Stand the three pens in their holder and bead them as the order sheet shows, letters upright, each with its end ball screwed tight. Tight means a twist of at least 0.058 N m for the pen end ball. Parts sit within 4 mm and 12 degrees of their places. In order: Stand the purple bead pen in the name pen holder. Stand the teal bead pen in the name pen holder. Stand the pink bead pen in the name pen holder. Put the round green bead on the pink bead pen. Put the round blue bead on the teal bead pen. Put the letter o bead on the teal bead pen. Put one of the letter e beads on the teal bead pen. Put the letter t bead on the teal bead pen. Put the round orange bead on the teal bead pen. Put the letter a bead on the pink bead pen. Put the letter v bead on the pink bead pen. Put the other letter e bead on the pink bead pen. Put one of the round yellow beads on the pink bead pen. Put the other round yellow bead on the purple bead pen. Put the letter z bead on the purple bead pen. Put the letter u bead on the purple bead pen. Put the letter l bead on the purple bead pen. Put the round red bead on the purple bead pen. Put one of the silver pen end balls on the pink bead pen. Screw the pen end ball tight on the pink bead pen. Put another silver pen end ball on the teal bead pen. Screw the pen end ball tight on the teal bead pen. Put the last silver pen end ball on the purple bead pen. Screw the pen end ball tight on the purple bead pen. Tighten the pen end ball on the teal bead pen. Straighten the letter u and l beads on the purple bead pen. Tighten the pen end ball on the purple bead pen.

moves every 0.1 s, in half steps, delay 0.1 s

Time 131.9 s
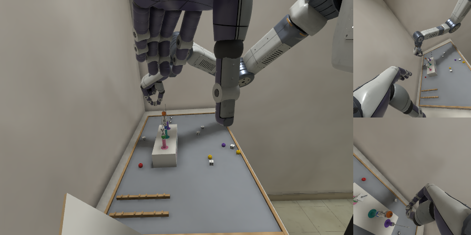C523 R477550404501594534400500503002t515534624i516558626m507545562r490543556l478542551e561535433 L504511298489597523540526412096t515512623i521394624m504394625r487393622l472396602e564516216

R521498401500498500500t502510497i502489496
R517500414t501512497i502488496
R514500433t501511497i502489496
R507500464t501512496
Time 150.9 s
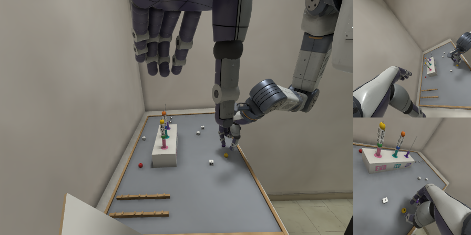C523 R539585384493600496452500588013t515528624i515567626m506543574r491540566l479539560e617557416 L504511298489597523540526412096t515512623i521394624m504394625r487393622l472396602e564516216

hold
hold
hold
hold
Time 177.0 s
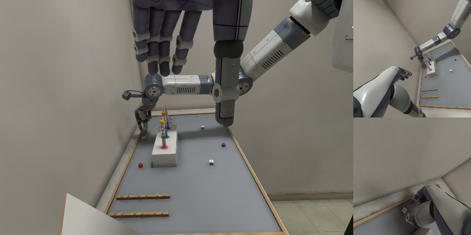C523 R457588424498599488444509582013t515527624i515566625m506543574r490540566l479539559e555538419 L504511298489597523540526412096t515512623i521394624m504394625r487393622l472396602e564516216

R497532497502508501500t500505500i500495500
R499520497
R500510500t500505500i500494500
Rt500505500i501494500
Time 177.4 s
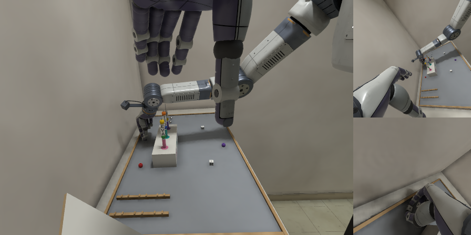C523 R456594423497599488448508585007t515531624i515562626m506544574r490540566l479539559e554539417 L504511298489597523540526412096t515512623i521394624m504394625r487393622l472396602e564516216

Rt500504500i501494500
Rt500505500i501493500
Rt500503499i501495498
R501498498t500508497i501491496m500500498r500501498l500500498
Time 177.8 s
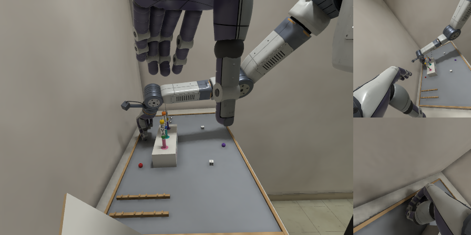C523 R456594423497599489448508585003t515533625i516559627m506544574r490540566l479539559e554539417 L504511298489597523540526412096t515512623i521394624m504394625r487393622l472396602e564516216

R506474500500494500500t501512496i502488495m500500497r500500497
R511444504499488502500i502489496m500500497r500500497l500500497
R522426504500478500500t502513496m500500497r500500497
R530420498498468499500m500500497r500500497l501501498e531498554
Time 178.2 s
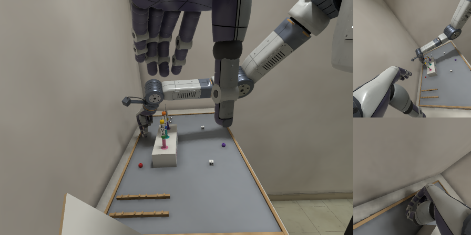C523 R458587423497599488443508582002t515534624i516558625m506544571r490540563l479540557e558539422 L504511298489597523540526412096t515512623i521394624m504394625r487393622l472396602e564516216

R533418497498464499500m500500497r500500497l501501498e532492559
R533418497500462500500
R533422497501462498500t501511496m500500497r500501497l500500498
R533426497499462497500
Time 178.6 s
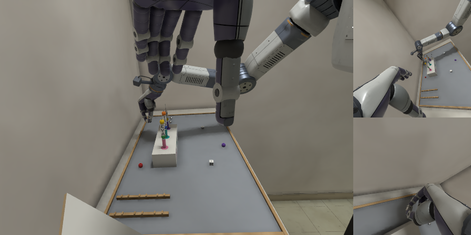C523 R466569423500599488423508564002t515534624i516558625m506544568r490540560l479540554e564537434 L504511298489597523540526412096t515512623i521394624m504394625r487393622l472396602e564516216

R533434497498462499500t502511496m500500497r500501497l500500498
R532442499500462500500
R530452500500464500500t502512497m500500497r499501498l500501498
R528460500498464499500
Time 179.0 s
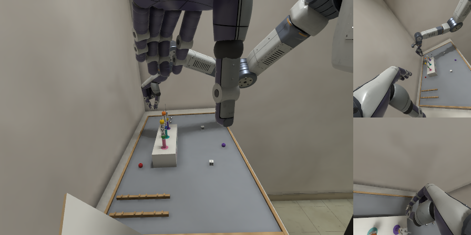C523 R473555422504599489409508540002t515534624i516558625m506544565r490541557l479541552e569533443 L504511298489597523540526412096t515512623i521394624m504394625r487393622l472396602e564516216

R526470499499462497500
R526480499501462498500m500501499r500502500
R526488499500464500500
R522496499498468499500
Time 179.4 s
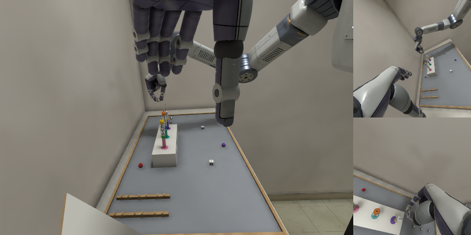C523 R479549422507599491401508514002t515534624i516558625m506545563r490543556l478541551e573530449 L504511298489597523540526412096t515512623i521394624m504394625r487393622l472396602e564516216

R513498500498480499500
hold
hold
R500502500500500500500
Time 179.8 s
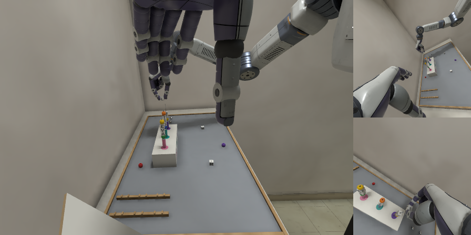C523 R481549422508599491400508501002t515534624i516558625m506545562r490543556l478541551e574529450 L504511298489597523540526412096t515512623i521394624m504394625r487393622l472396602e564516216

hold
hold
hold
R506500496499488502500
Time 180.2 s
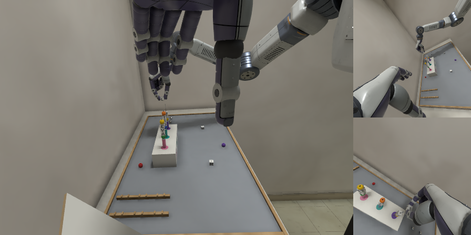C523 R481549422508599491400508501002t515534624i516558625m506545562r490543556l478541551e575529450 L504511298489597523540526412096t515512623i521394624m504394625r487393622l472396602e564516216

R514504492500476504500
R515510493500476504500
R510516495499482504500
R505514498499490502500
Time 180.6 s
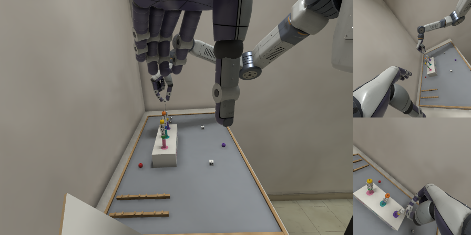C523 R484551421506600492401505485002t515534624i516558625m506545562r490543556l478541551e578529452 L504511298489597523540526412096t515512623i521394624m504394625r487393622l472396602e564516216

R502512501
R498510499
R498508499
R500506500t503512496
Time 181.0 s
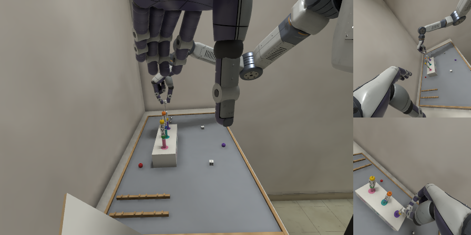C523 R484553421506600493401505484002t515534624i516558625m506545562r490543556l478541551e579530452 L504511298489597523540526412096t515512623i521394624m504394625r487393622l472396602e564516216

hold
R500506500
hold
R500504500
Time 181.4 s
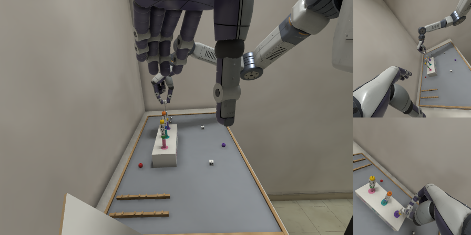C523 R484553421506600493401505484002t516534624i516558625m506545562r490543556l478541551e579530452 L504511298489597523540526412096t515512623i521394624m504394625r487393622l472396602e564516216

R503492503
R504480508
R504478518
R507484526
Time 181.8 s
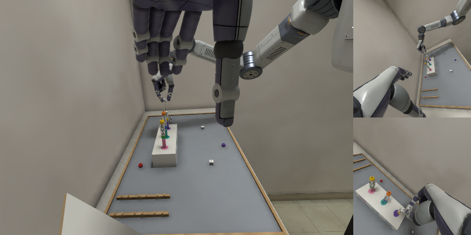C523 R484550423506600493401505484002t517534624i516558626m506545562r490543556l478541551e579528453 L504511298489597523540526412096t515512623i521394624m504394625r487393622l472396602e564516216

R506494517
hold
R500500500
hold
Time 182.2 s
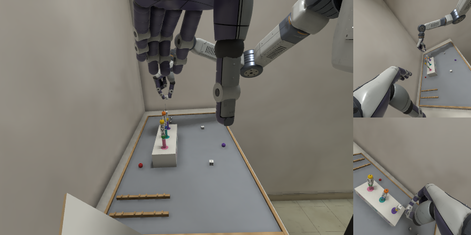C523 R485549425506600493401505484002t517534624i516558626m506545562r490543556l478541551e580528454 L504511298489597523540526412096t515512623i521394624m504394625r487393622l472396602e564516216

hold
hold
R495506485500500506500
R491514473498500510500t500511496
R493518478500500506500
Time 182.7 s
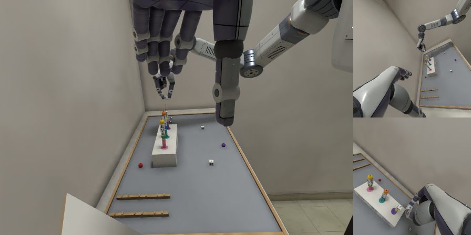C523 R484550423504600492401502484002t517534624i516558626m506545562r490543556l478541551e581529453 L504511298489597523540526412096t515512623i521394624m504394625r487393622l472396602e564516216

R496516492
R499514497
R500512500
hold
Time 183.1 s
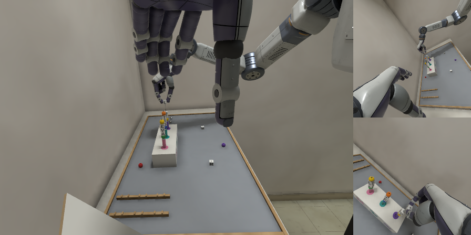C523 R484553421502600493401501484002t516534624i516558625m506545562r490543556l478541551e581531452 L504511298489597523540526412096t515512623i521394624m504394625r487393622l472396602e564516216

hold
R500500500
hold
R500502500
R500516500
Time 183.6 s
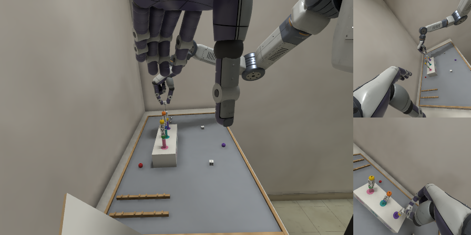C523 R484554421502600493401501484002t516534624i516558625m506545562r490543556l478541551e581531452 L504511298489597523540526412096t515512623i521394624m504394625r487393622l472396602e564516216

R500532500
R502534501
R500524500t501509498i501491498
R500514500t500503499i500497499
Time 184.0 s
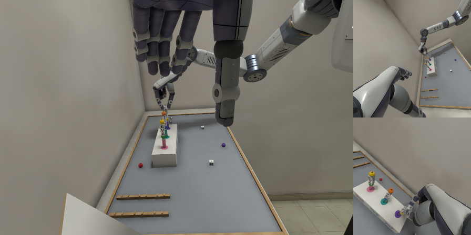C523 R484560421502600493401501484003t516534624i516559626m506545562r490543556l478541551e583532451 L504511298489597523540526412096t515512623i521394624m504394625r487393622l472396602e564516216

R500508500t500499500i500501500
Rt500497500i500503500
Rt500495500i500505500
Rt500493500i499507499m500499505r500498503l500500503
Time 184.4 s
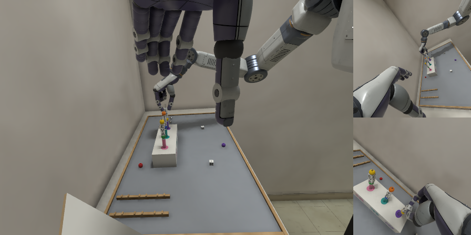C523 R484561421502600493401501484007t516531624i516562626m506545562r490543556l478541551e583533451 L504511298489597523540526412096t515512623i521394624m504394625r487393622l472396602e564516216

Rt499496500i499505499m500499504r500499503l500499503
Rm500499508r500498506l501498506
R500494500m500500505r500499503l500499504
R500470500l500500503
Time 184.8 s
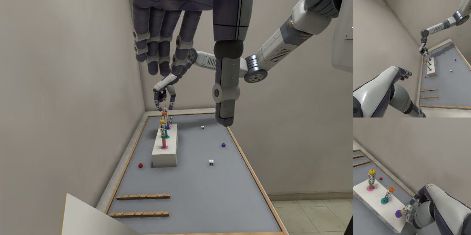C523 R484560421502600493401501484013t515527624i515567625m507544570r490541562l479540556e583533451 L504511298489597523540526412096t515512623i521394624m504394625r487393622l472396602e564516216

R500446500500502500500m500500502r500500502l500500502
R500446500500514500500m500500502
R500458500499528502500m500500502r500500502
R497474490500536500500m500500502r500500502l501500501
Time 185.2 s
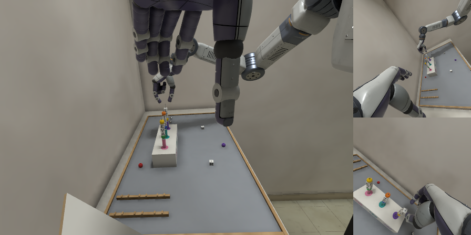C523 R484550421500600492400500494013t515527624i515567625m507544572r490541564l478540558e581531452 L504511298489597523540526412096t515512623i521394624m504394625r487393622l472396602e564516216

R491486478498538499500m500500502
R478494456498538499500
R468498435500536500500r500499501
R459498415500536500500
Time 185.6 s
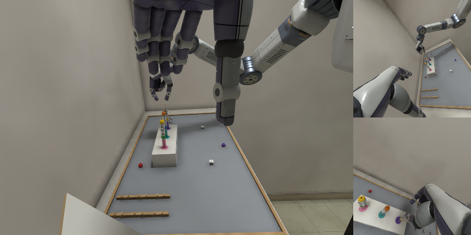C523 R479548412498600491403500523013t515527624i515567625m507543574r490541565l479540559e572535443 L504511298489597523540526412096t515512623i521394624m504394625r487393622l472396602e564516216

R454498404500536500500
R452502399502534501500
R456508401502532501500
R457526408500532500500
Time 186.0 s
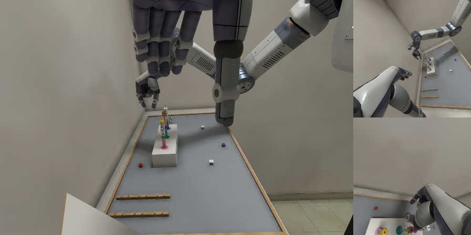C523 R469549391496600492412500547013t515527624i515567625m507544574r490540566l479540559e557538423 L504511298489597523540526412096t515512623i521394624m504394625r487393622l472396602e564516216

R460548417500532500500
R470574436500528500500e483510430
R482592457500524500500e501514451
R491604479500518500500
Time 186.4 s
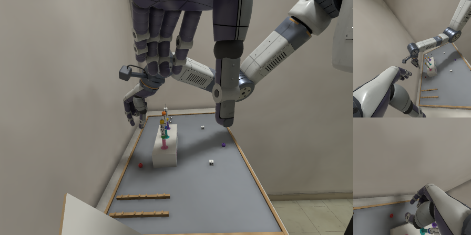C523 R463563377495600493424501565013t515527624i515567625m507544574r490540566l479540559e552540407 L504511298489597523540526412096t515512623i521394624m504394625r487393622l472396602e564516216

R498606493499514502500
R501594498499510502500
R503572499499508502500
R502542501
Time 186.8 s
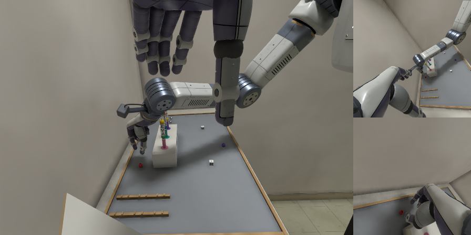C523 R462583376494600493430500571013t515527624i515567625m507544574r490540566l479540559e556544402 L504511298489597523540526412096t515512623i521394624m504394625r487393622l472396602e564516216

hold
R500500500500500500500
hold
hold
hold
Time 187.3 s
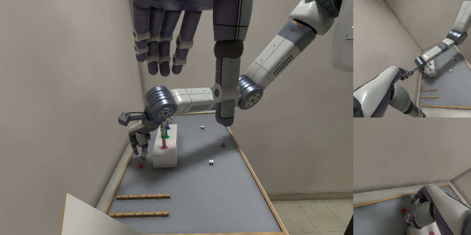C523 R462585376494600493430500572013t515527624i515567625m507544574r490540566l479540559e556544402 L504511298489597523540526412096t515512623i521394624m504394625r487393622l472396602e564516216

R498524499
R496544499502500501500
R498546499
R498534499500502500500t500504500i500497500
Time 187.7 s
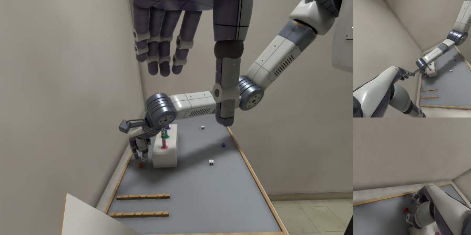C523 R462592376494600494430500572013t515527624i515567625m507544574r490540566l479540559e557545400 L504511298489597523540526412096t515512623i521394624m504394625r487393622l472396602e564516216

R498520499
R498510499500500500500i500497500
R500504500t500503500i500496500
Rt500503500
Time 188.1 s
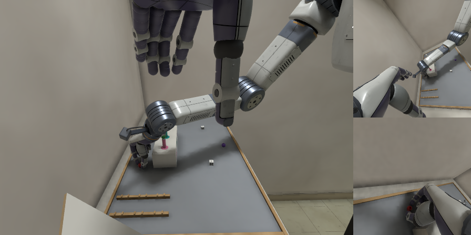C523 R462595376494600494431500572007t515531624i515564625m507544574r490540566l479540559e556545399 L504511298489597523540526412096t515512623i521394624m504394625r487393622l472396602e564516216

Rt500503500i500496500
Rt500503500i500496500
R500496500t500503500i501496500
R500472500t500501500i500498500e494494511
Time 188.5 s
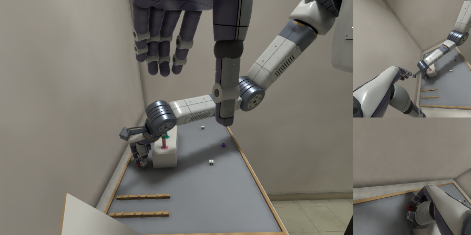C523 R462595376494600494431500572004t515534624i515561626m507544574r490540566l479540559e557545399 L504511298489597523540526412096t515512623i521394624m504394625r487393622l472396602e564516216

R497442501t500505498i501495498m500500499r500500499l500500499
R489416502500498500500t501509497i501491497m500500497r500500497l500500497
R484404503500496500500
R482396502500494500500m500500497r500500497
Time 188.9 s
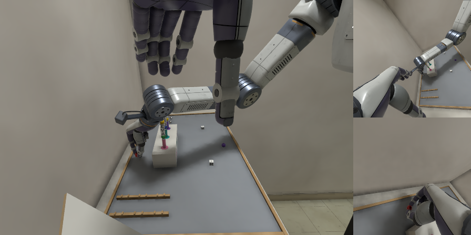C523 R460578376493600494430500571002t515534624i516559625m507544572r490540563l479540557e553542402 L504511298489597523540526412096t515512623i521394624m504394625r487393622l472396602e564516216

R483396505501492498500t500509498m500500497r500500497l501501498
R493398519501488498500m500500497l501501498e474472529
R508408535500482500500m500500497r500500497l500501498e490480550
R528428557500472500500
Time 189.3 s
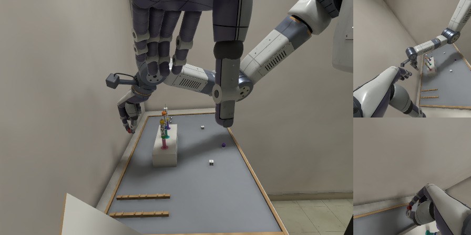C523 R459556380494600494423500564002t515535624i516560625m507544568r490540560l479541554e548537408 L504511298489597523540526412096t515512623i521394624m504394625r487393622l472396602e564516216

R543450573500466500500t501508497m500500497r500501497l500500498
R554474584500464500500
R559490583499462497500m500500497l500501498
R561498582499462497500
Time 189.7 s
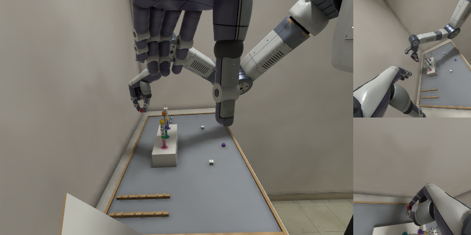C523 R470549396496600492409500542002t515535624i516560625m507544565r490541557l479541552e559538427 L504511298489597523540526412096t515512623i521394624m504394625r487393622l472396602e564516216

R561500584500462500500m500501498r499501499
R563502585500464500500
R561500582498464499500
R551498570498468499500m500500499r500501499l500500499
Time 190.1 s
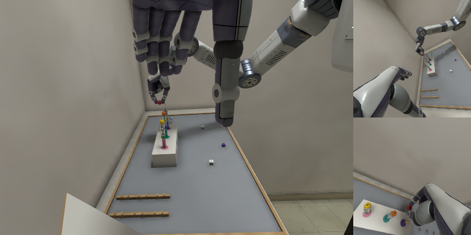C523 R483549414499600492401500515003t515535624i516560625m507545563r490542557l478542552e577535447 L504511298489597523540526412096t515512623i521394624m504394625r487393622l472396602e564516216

R539498555500476500500e557468555
R521500531500486500500
hold
R500502500
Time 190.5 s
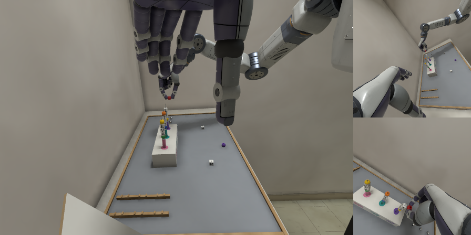C523 R489549422499600491400499503002t515535624i516560625m507545563r490542556l478542551e585530454 L504511298489597523540526412096t515512623i521394624m504394625r487393622l472396602e564516216

hold
hold
hold
hold
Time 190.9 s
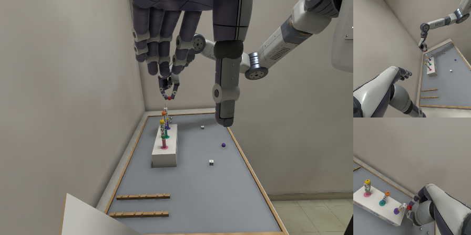C523 R489549422499600491400500503002t515535624i516560625m507545563r490542556l478542551e586530454 L504511298489597523540526412096t515512623i521394624m504394625r487393622l472396602e564516216

R480508497501500498500
R464516493
R472518494
R491516497
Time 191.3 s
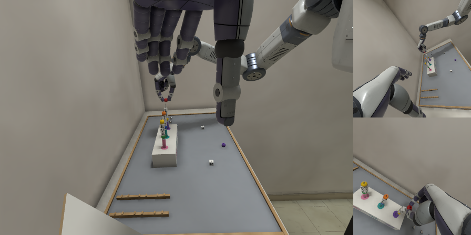C523 R484552421501600492400501503002t515535624i516560625m507545563r490542556l478542551e581531452 L504511298489597523540526412096t515512623i521394624m504394625r487393622l472396602e564516216

R502514501
R504512501
hold
R498502499
